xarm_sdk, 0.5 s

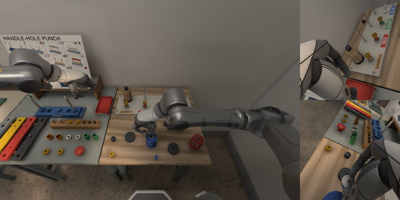R 412 27 109, -12 4 -99, 16 99 2, 11, tips 16 31 122, 18 69 124, 7 48 69, -11 46 62. L 549 299 223, 0 0 -100, -70 71 0, 12, tips 16 -31 122, 18 -71 123, 7 -47 80, -11 -43 71. Base. Head 0 48. Camera 134 2 648, 67 0 -74, 0 -100 0
right.set_servo_cartesian([412.1, 27.2, 109.5, 179.0, -7.0, 171.0])
right.set_gripper_position(94)
right.move_thumb(16.5, 31.1, 122.1)
right.move_index(17.9, 69.3, 123.7)
right.move_middle(7.2, 48.3, 69.5)
right.move_ring(-10.8, 46.0, 61.8)
left.set_servo_cartesian([548.6, 298.7, 223.3, -179.8, -0.2, -135.3])
left.set_gripper_position(100)
left.move_thumb(16.4, -30.8, 122.0)
left.move_index(17.9, -71.4, 123.3)
left.move_middle(7.0, -47.1, 80.4)
left.move_ring(-10.8, -43.3, 71.3)
base.move(0.0, 0.0, 0.0)
head.move(-0.1, 48.0)

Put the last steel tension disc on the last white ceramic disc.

right.set_servo_cartesian([500.2, -61.9, 118.6, 179.4, -6.9, 164.4])
right.set_gripper_position(0)
right.move_thumb(16.5, 33.7, 121.2)
right.move_index(18.2, 66.7, 122.8)
right.move_middle(7.2, 47.4, 72.5)
right.move_ring(-10.8, 45.2, 65.1)
left.set_servo_cartesian([548.6, 298.9, 223.2, -179.9, -0.2, -135.3])
left.set_gripper_position(103)
left.move_thumb(16.3, -30.8, 122.0)
left.move_index(17.8, -71.2, 123.3)
left.move_middle(6.2, -47.2, 80.3)
left.move_ring(-10.8, -43.3, 70.7)
base.move(0.1, 0.1, 0.0)
